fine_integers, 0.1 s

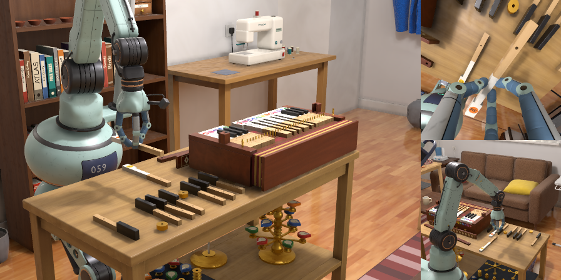R 366 -117 130, 0 -1 -100, -1 -100 1, 14, tips 0 -14 147, 12 10 147, -13 9 147. Base. Camera 1543 -1056 602, -66 69 -30, 73 69 -1
36575,-11653,13015,31361,-87,-45,1402,0,-1353,14727,1215,958,14677,-1299,937,14677,0,0,0

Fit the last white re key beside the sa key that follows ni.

38316,-5777,14215,31444,-90,-43,40,0,338,13806,607,-193,14152,-676,-206,14148,5,-1,0
